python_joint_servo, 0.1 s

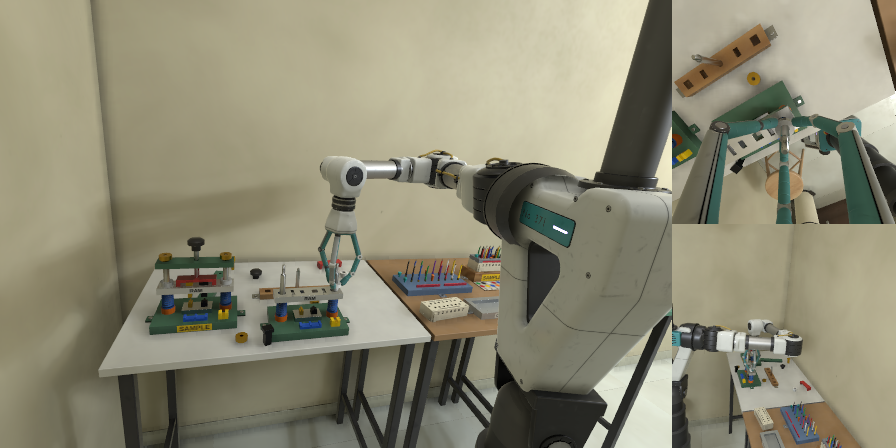R joints 79 91 -79 124 -91 88 72, 337 -369 121, 0 0 -100, -77 63 0, 23, tips 0 -16 199, 16 10 199, -16 10 199. Torso joints 359. Base. Camera 321 417 515, 3 -96 -28, -99 -7 10
arm.servo_j([1.375, 1.588, -1.381, 2.167, -1.594, 1.533, 1.265])
arm.gripper.move(0.023)
arm.move_thumb(0.000, -0.016, 0.199)
arm.move_index(0.016, 0.010, 0.199)
arm.move_middle(-0.016, 0.010, 0.199)
torso.move(0.359)
base.move(0.000, 0.000, 0.000)

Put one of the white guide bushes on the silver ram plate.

arm.servo_j([1.371, 1.588, -1.384, 2.166, -1.599, 1.527, 1.263])
arm.gripper.move(0.009)
arm.move_thumb(-0.001, -0.006, 0.195)
arm.move_index(0.000, 0.002, 0.193)
arm.move_middle(0.002, 0.000, 0.192)
